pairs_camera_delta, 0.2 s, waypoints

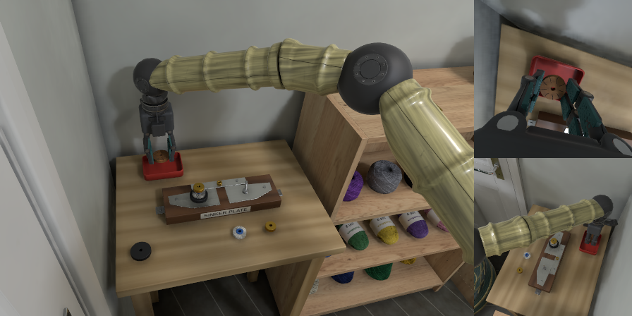R -212 -16 942, -7 74 67, 96 -12 24, 42. Base. Camera 1512, 7 -75 -66

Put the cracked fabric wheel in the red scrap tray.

position x=+1 y=+13 z=+13 rotation rx=-0.5 ry=-0.2 rz=+0.1 grip=-5 | base forward=+0 left=+0 turn_left=+0.0
